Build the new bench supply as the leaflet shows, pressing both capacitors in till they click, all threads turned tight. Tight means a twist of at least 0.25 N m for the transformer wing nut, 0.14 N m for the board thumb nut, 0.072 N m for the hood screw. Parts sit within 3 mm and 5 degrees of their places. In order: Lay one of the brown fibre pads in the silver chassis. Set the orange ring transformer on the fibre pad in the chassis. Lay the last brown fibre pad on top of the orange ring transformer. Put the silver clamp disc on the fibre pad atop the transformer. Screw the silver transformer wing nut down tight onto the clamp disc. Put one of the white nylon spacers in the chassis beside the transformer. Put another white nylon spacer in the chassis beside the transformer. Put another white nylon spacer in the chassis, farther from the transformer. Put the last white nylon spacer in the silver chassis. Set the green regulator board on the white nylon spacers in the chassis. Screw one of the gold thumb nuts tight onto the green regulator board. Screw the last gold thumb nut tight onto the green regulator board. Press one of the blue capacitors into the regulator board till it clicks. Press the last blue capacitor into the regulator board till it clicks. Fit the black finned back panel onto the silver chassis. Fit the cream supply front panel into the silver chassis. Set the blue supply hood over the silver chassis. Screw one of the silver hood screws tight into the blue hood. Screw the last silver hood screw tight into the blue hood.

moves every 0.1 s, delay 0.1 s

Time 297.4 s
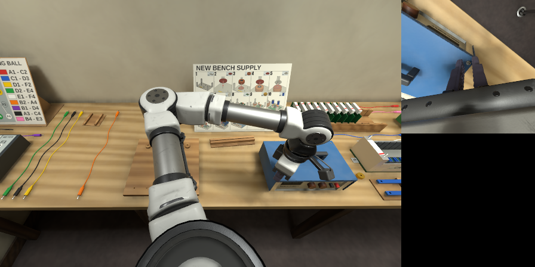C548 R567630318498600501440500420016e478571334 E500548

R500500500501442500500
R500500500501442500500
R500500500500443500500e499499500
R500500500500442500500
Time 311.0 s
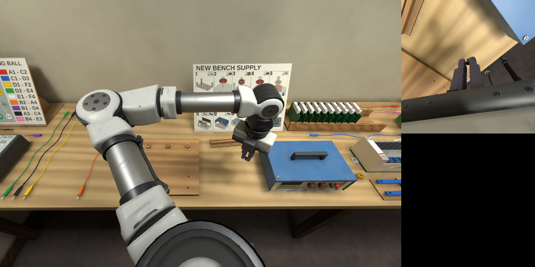C548 R544621332499600500585501448007e454563322 E500548

R546491512500480500500e544494520
R546492512500480500500
R546492512500479500500
R546492513501479500500
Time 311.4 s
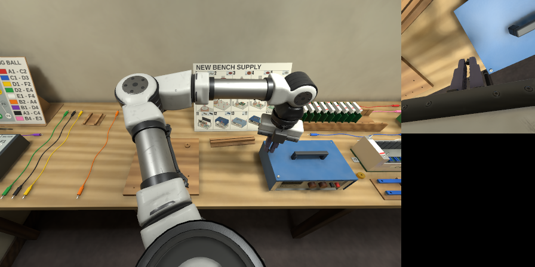C548 R563617337499600500596501474007e472559330 E500548

R546493512501479500500
R547494512501480499500
R547495513500480499500
R547496513500480500500
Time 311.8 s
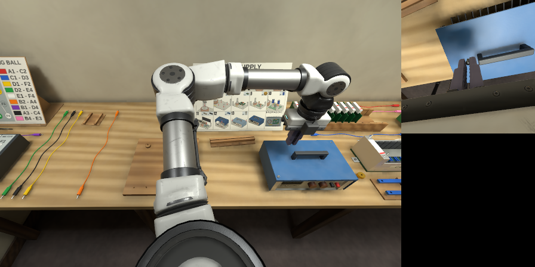C548 R581614342499600500600501503007e491556334 E500548

R547497513500479500500
R547499512501479500500
R547500513501480499500
R546502513501480500500
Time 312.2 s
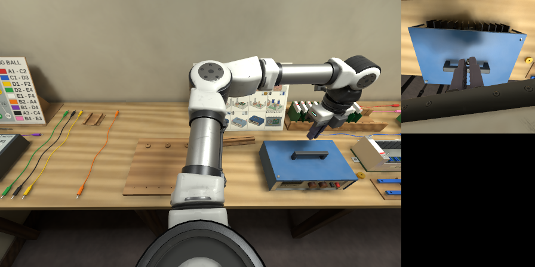C548 R601612347499600500595501532007e510555335 E500548

R546505513501480500500
R545510512501479500500
R541515511501479499500
R531520508500480499500
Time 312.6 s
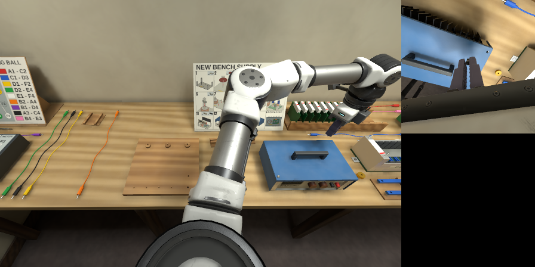C548 R619614352499600500582500557007e531557331 E500548

R519522506500481500500
R508518503501488500500
R502513501501495500500
hold
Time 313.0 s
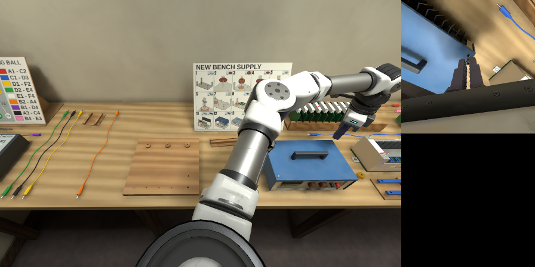C548 R629622354500600501566500575007e541562328 E500548

hold
R500500500
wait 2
R500501500
R501503500
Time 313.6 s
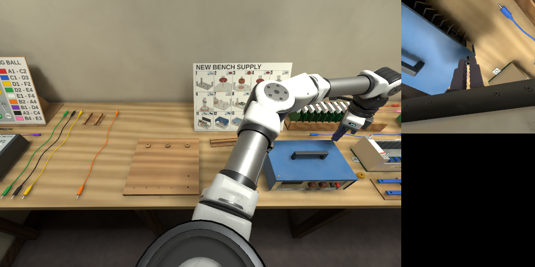C548 R628623354500600501565499576007e541563328 E500548

R501505499
R501506499
R500506500
R500505500
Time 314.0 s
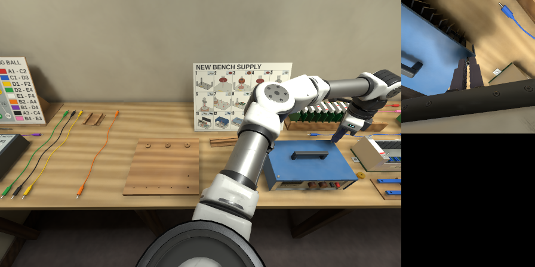C548 R629625354500600501565499576007e541564328 E500548

R500505500
R500505500
R500505500
R500505500
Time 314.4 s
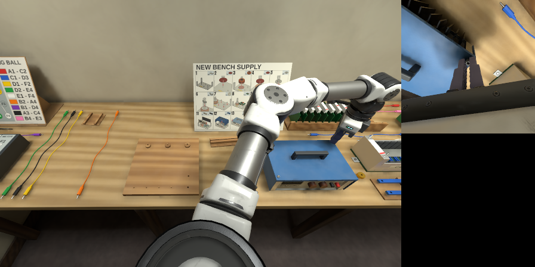C548 R629627354500600501565499576007e541565328 E500548

R500505500
R500503500500500499500
R500500500500500500500
hold
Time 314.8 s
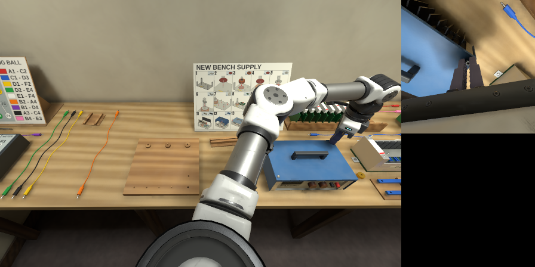C548 R629628354500600501565499576007e541565328 E500548

hold
hold
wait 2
R500500500500521499500
R500500500500543499500
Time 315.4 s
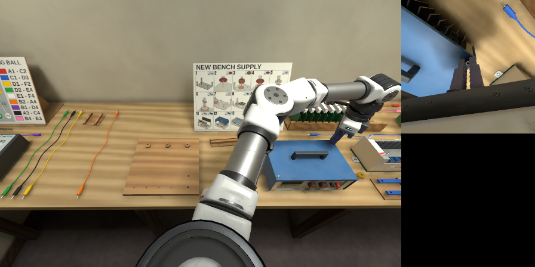C548 R629628354500600501565500576007e542565328 E500548

R500500500500554500500
R500500500500555500500
R500500500500555500500
R500500500500555500500
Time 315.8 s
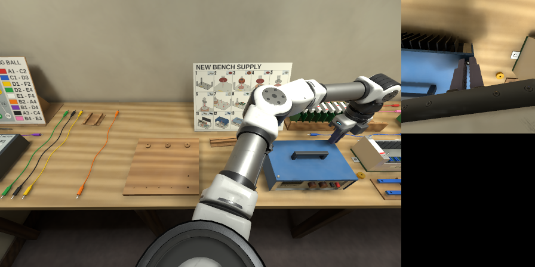C548 R629628354500600501598500520007e541566328 E500548

R500500500500555500500
R500500500500555500500
R500500500500555500500
R500500500500555500500
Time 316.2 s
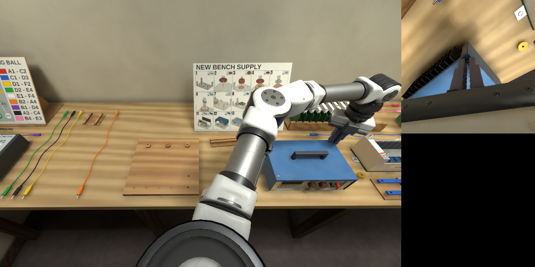C548 R629628354500600501585501447007e541567328 E500548

R500500500500556500500
R500500500500556500500
R500500500500555501500
R500500500500555501500
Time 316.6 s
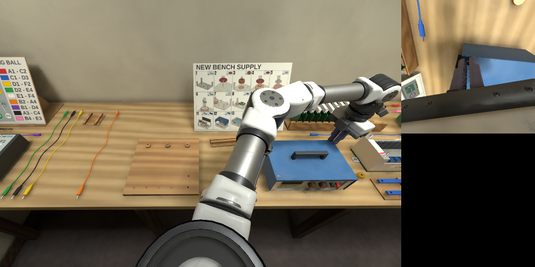C548 R629628354500600501524501403007e541568329 E500548

R500500500500555500500
R500500500499555500500
R500500501499555500500
R500500501500556500500
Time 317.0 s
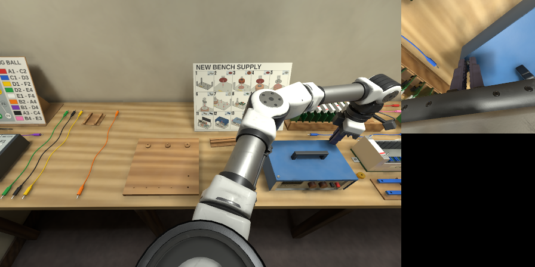C548 R629628354499600501442500419007e541569329 E500548

R500500501500556500500
R500500501500555500500
R500500500500555500500
R500500500500555500500
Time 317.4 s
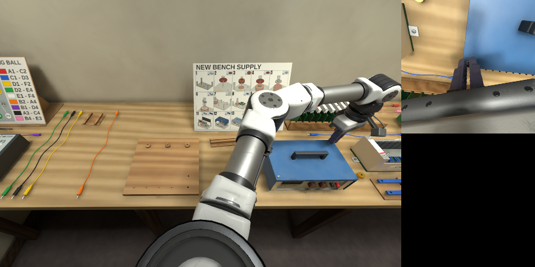C548 R629628354499600501404500473007e541570329 E500548

R500500501500555500500
R500500501500555500500
R500500501501555500500
R500500501501552500510
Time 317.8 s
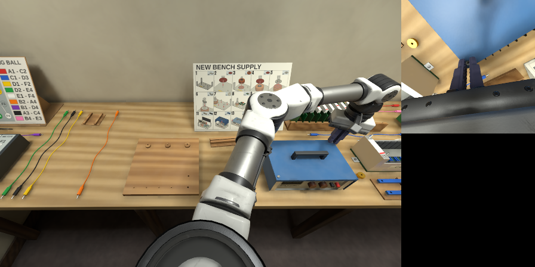C548 R629628354500600501417499555007e541570329 E500548

R500500501500535500509
hold
hold
hold
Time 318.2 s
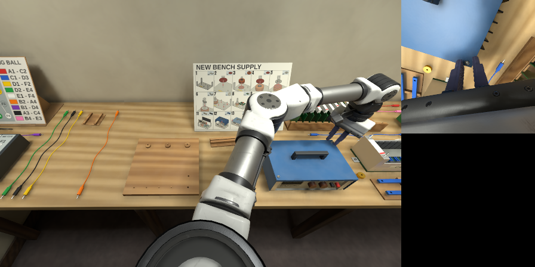C548 R629628354500600501445499584017e541571329 E500548

hold
hold
hold
hold
R500500500501478500500
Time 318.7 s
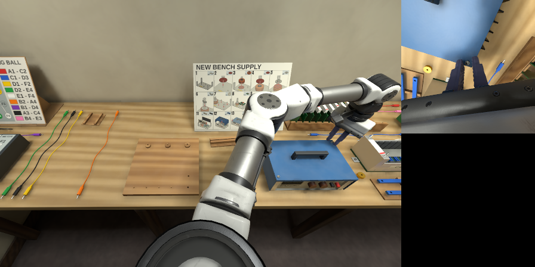C548 R629628354500600501445499584016e541571329 E500548

R500500500501457500500
R500500500500445500500
R500500500500444500500
R500500500500443500500
